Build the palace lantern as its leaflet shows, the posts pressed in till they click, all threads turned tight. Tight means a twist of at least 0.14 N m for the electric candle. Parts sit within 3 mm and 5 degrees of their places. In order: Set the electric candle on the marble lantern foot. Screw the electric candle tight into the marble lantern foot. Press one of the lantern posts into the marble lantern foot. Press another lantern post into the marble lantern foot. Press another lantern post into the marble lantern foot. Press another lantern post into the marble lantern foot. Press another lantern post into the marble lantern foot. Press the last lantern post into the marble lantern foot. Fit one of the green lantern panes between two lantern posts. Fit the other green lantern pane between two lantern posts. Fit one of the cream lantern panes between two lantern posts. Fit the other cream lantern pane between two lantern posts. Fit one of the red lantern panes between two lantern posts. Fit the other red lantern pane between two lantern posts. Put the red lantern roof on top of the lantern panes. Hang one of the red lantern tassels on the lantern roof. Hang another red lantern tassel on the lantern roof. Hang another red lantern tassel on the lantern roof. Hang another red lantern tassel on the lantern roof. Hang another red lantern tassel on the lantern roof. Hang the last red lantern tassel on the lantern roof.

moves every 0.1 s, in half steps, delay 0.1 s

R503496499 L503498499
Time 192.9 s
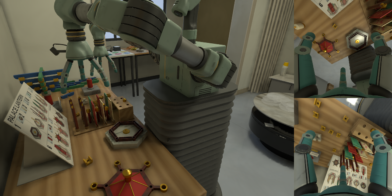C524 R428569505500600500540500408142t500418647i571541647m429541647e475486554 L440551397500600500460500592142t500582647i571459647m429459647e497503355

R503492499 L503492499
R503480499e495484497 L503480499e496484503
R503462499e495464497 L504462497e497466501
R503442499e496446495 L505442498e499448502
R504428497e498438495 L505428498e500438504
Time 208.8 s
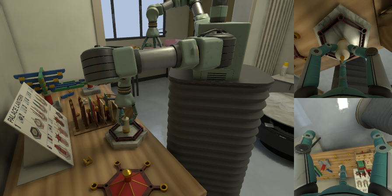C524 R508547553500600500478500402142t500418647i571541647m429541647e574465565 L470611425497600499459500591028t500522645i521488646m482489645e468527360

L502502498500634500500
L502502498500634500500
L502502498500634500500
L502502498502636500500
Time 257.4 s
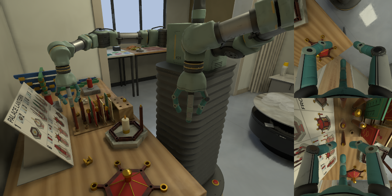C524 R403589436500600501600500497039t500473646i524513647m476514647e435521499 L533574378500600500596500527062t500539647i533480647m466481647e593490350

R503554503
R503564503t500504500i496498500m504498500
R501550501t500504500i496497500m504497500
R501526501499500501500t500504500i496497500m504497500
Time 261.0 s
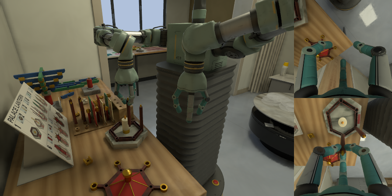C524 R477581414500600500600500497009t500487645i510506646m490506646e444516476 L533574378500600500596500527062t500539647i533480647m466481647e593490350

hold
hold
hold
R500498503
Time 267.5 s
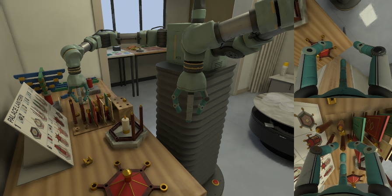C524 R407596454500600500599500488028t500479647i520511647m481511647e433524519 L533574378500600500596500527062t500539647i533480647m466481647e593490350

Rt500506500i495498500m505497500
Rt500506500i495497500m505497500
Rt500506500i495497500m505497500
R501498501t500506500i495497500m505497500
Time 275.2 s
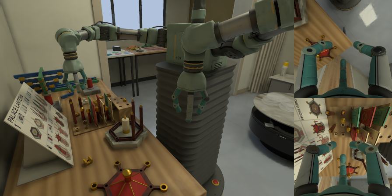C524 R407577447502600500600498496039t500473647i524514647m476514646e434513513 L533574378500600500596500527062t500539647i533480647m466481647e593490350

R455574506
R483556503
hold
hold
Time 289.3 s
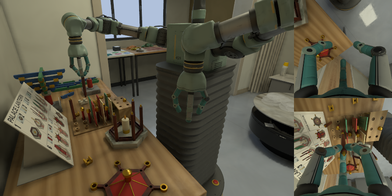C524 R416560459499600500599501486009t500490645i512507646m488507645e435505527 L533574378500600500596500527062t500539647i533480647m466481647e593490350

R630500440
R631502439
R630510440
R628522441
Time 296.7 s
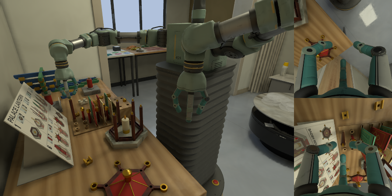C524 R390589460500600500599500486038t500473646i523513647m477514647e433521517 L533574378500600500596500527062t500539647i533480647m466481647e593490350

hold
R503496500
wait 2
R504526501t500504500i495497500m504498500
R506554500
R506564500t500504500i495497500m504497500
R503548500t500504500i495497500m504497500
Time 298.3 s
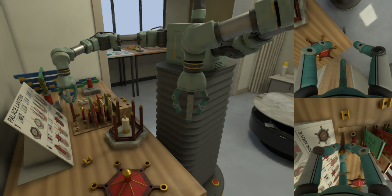C524 R390599460500600500599500486013t500484647i511506647m487508648e433527516 L533574378500600500596500527062t500539647i533480647m466481647e593490350

R501426501t500526483i467481471m532481472
R503410503t500529480i465480466m535480467
R503400503t500528481i466480468m534480469
R504394501
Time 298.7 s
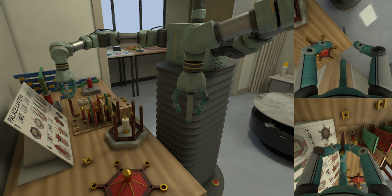C524 R390590460500600500599500486009t500486645i509505646m489507646e433522517 L533574378500600500596500527062t500539647i533480647m466481647e593490350

R503386500t500527482m533479469
R507380499
R528386486
R556402471
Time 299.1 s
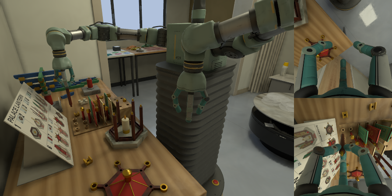C524 R390573460500600500599500486009t500486645i509505646m489507646e434512517 L533574378500600500596500527062t500539647i533480647m466481647e593490350

R587436454
R606464444
R617486439
R623494436
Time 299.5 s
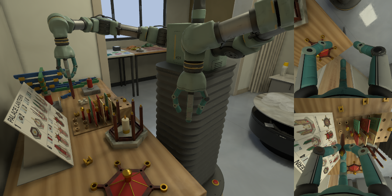C524 R401561454500600500599500486009t500486645i509505646m489507646e435505517 L533574378500600500596500527062t500539647i533480647m466481647e593490350

R624498434
R626498436
R626500436
R624502437
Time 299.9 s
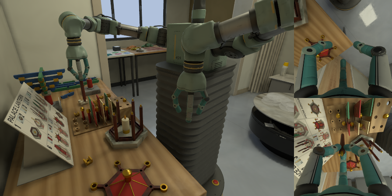C524 R420561444500600500599500486009t500486645i509505646m489507646e435504513 L533574378500600500596500527062t500539647i533480647m466481647e593490350

R621512437
R618524437
R613544440
R603564447
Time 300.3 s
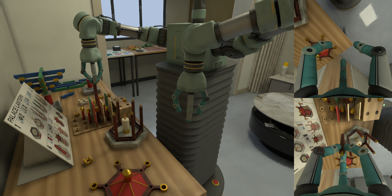C524 R439562433500600500599500486009t500486645i509505646m489507646e436506504 L533574378500600500596500527062t500539647i533480647m466481647e593490350

R585586457
R565602469
R542604483500502500500
R524594493
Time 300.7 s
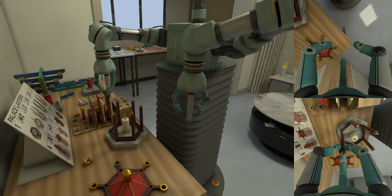C524 R453574425500600500599500486009t500486645i509505646m489507646e437514494 L533574378500600500596500527062t500539647i533480647m466481647e593490350

R513562499m533478469
R504532501499500499500
hold
hold
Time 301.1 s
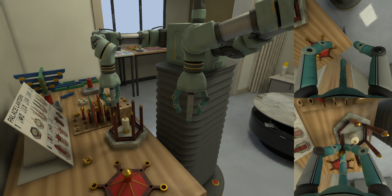C524 R456587424500600501599500485009t500486645i509505646m489507646e437522491 L533574378500600500596500527062t500539647i533480647m466481647e593490350

hold
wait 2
R500498503
R499498504
hold
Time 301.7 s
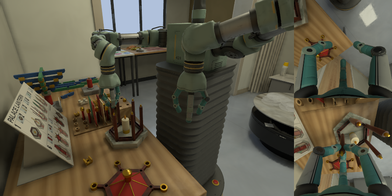C524 R456587424500600500599500486009t500486645i509505646m489507646e437522492 L533574378500600500596500527062t500539647i533480647m466481647e593490350

hold
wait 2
R489500503497500500500
R479504504
R470506504
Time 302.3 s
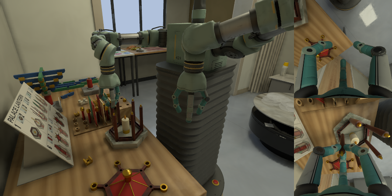C524 R456587424500600500599500486009t500486645i509505646m489507646e437522492 L533574378500600500596500527062t500539647i533480647m466481647e593490350

R470508504
R477506503
R489508503
R496510501
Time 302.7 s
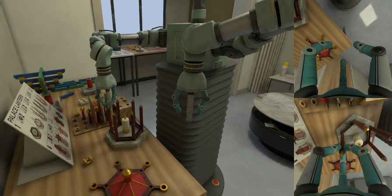C524 R451589424501600499599499486009t500486645i509505646m489507646e436523494 L533574378500600500596500527062t500539647i533480647m466481647e593490350

R500516503
R500520503i467481470m533477468
R503526503
R503530503
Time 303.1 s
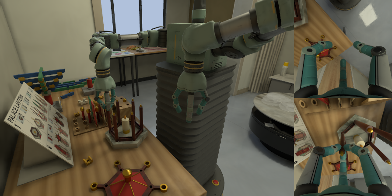C524 R451591424500600499599499486009t500486645i509505646m489507646e436525494 L533574378500600500596500527062t500539647i533480647m466481647e593490350

R503532503
R500524503
R501518504
R500504503
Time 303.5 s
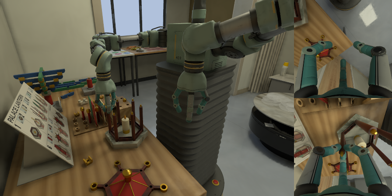C524 R451594424500600499599500485009t500486645i508505646m489507646e436527494 L534574378500600500596500527062t500539647i533480647m466481647e593490350

R500490503i466480468m534480469
R500488503
hold
hold
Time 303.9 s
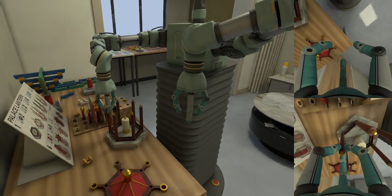C524 R451594424500600499599499486009t500486645i508505646m489507646e437527494 L533574378500600500596500527062t500539647i533480647m466481647e593490350

hold
R500492503t500515492i481489486m519488487
Rt500501500i499500500m501500500
R500490503t500499500i501501500m499501500
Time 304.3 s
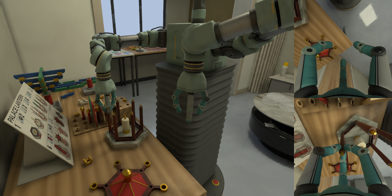C524 R451594424501600499599499485009t500486645i509505646m489507646e436526494 L533574378500600500596500527062t500539647i533480647m466481647e593490350

R501482501t500497500i502501500m498501500
R501462501t500497499i502501499m498501499
R501440507500498500500t500494500i507504499m495502499
R494424528500488500500i509504500m495502500
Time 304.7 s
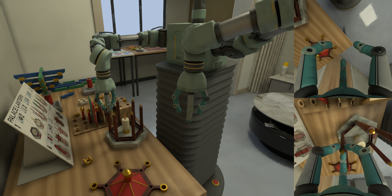C524 R451592424500600499599500485015t500483646i512507647m487509646e436525494 L533574378500600500596500527062t500539647i533480647m466481647e593490350

R486424557500478500500t500497501i507503500
R476442589500470500500i503501501
R471466612500466500500
R468486626500464500500m499500500
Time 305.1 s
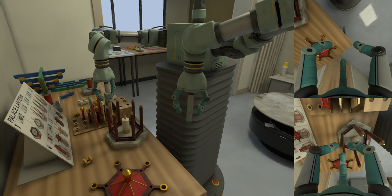C524 R449581431500600499600500494027t500478646i519511646m482511646e435517501 L533574378500600500596500527062t500539647i533480647m466481647e593490350

R467496630501462499500
R467498630503462500500
R467498630503464500500
R467500630501464501500
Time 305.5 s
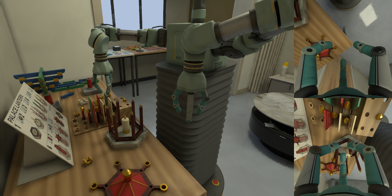C524 R443579450500600499599500514028t500478646i519511647m481511646e433515521 L533574378500600500596500527062t500539647i533480647m466481647e593490350

R468504629500464500500
R470522622500464500500
R472542608503464500500
R482560578503470500500e517522565
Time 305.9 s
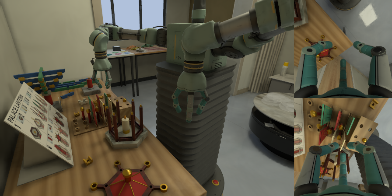C524 R438580470500600499594500534028t500478646i519511647m481511646e436515541 L533574378500600500596500527062t500539647i533480647m466481647e593490350

R490566544503478500500e507524530
R497550520e501514507
R500528506500494500500e499510499
hold
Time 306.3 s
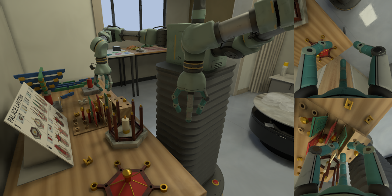C524 R435590480501600500589499546028t500478646i519511647m481511646e438519549 L533574378500600500596500527062t500539647i533480647m466481647e593490350

hold
hold
hold
hold
R503496500
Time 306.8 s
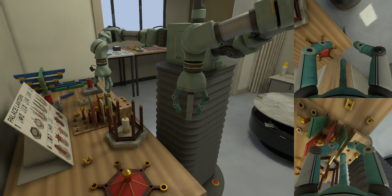C524 R435591480500600500588500547028t500478646i519511647m481511646e438519550 L533574378500600500596500527062t500539647i533480647m466481647e593490350

R504496499
hold
hold
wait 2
R501522501t500505500i495497500m504498500
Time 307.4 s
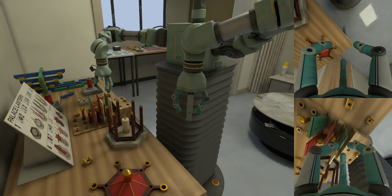C524 R435591480500600500588500547028t500478646i519511647m481511646e438519549 L533574378500600500596500527062t500539647i533480647m466481647e593490350

R501544501
R501552501i495497500m504498500
R501540501t500505500i495497499m504498500
R501522501i495497499m504498500
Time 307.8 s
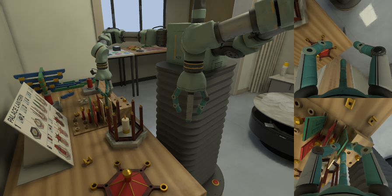C524 R435597480501600500588499547018t500483646i514508647m485509646e438522549 L533574378500600500596500527062t500539647i533480647m466481647e593490350

Rt500505500i495497500m504497500
Rt500505500i496498500m504497500
Rt500499500i501500500m504497500
Rt500499500i501500500m504497500
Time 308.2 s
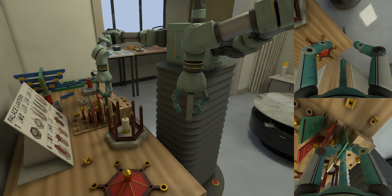C524 R435599480500600500588500547008t500488647i510506647m489507647e438523549 L533574378500600500596500527062t500539647i533480647m466481647e593490350

Rm505497500
Rm505497500
R501494501t500502499i498499499m502499499
R503476500t500513493i484491490m515491489
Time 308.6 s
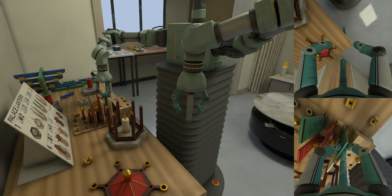C524 R435599480501600500588500547007t500486647i511506647m493505648e438523549 L533574378500600500596500527062t500539647i533480647m466481647e593490350

R503454500t500524486i472484478m527484476
R503436500t500530479i467481468m532480466
R503426500t500528480
R501424501i469481470
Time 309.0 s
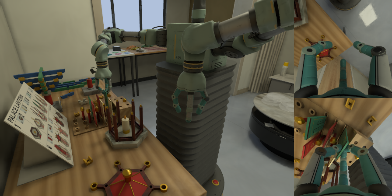C524 R435593480500600500588500547000t500489645i506504644m496504645e438521549 L533574378500600500596500527062t500539647i533480647m466481647e593490350

R503422500t500527481m531480468
R501422501
R503420500
R503410500
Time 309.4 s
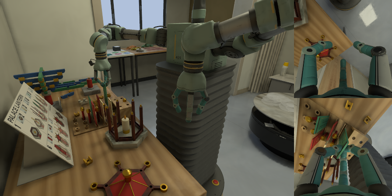C524 R435581480500600500588500547000t500490645i506504644m496504645e439516550 L533574378500600500596500527062t500539647i533480647m466481647e593490350

R504396499501498501500
R506380491501488501500
R513374479501474501500e504428470
R525386452500464500500
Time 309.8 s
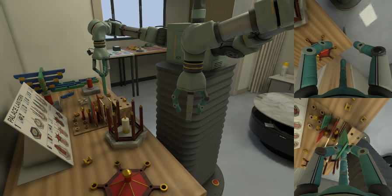C524 R436565480500600500587500550000t500490645i506504644m496504645e440509550 L533574378500600500596500527062t500539647i533480647m466481647e593490350

R539406423500456500500
R550438398501454499500
R557462382500452500500
R562482375500452500500
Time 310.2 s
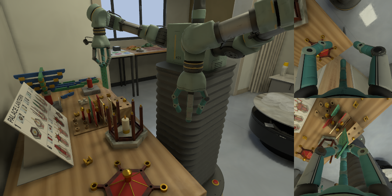C524 R441551468500600500573500568000t500490645i506504644m496504645e439499540 L533574378500600500596500527062t500539647i533480647m466481647e593490350

R563492374500452500500
R563496374500452500500
R562498375499452499500
R562498375499452499500
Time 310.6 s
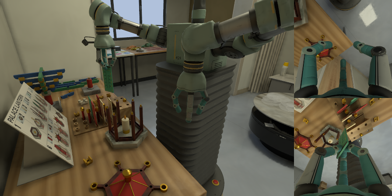C524 R450550448500600501553499585000t500490645i506504644m496504645e438494519 L533574378500600500596500527062t500539647i533480647m466481647e593490350

R562498375499452499500
R563500374497452500500
R562500372499452501500
R562500375499452501500
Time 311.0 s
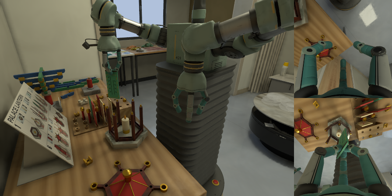C524 R460550427500600501529499596000t500490645i506504644m496504645e441493498 L533574378500600500596500527062t500539647i533480647m466481647e593490350

R559504378500454500500
R552532396499456499500
R541564419499460499500
R524600453497472500500
